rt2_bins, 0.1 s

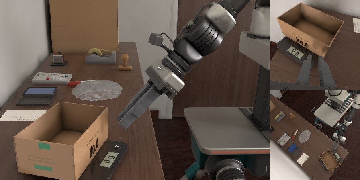R 540 394 879, 67 9 -74, 14 -99 0, 19. Camera 545 1084 1210, -4 -94 -34, -100 4 1

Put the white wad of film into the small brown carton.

0 130 110 129 126 131 127 138
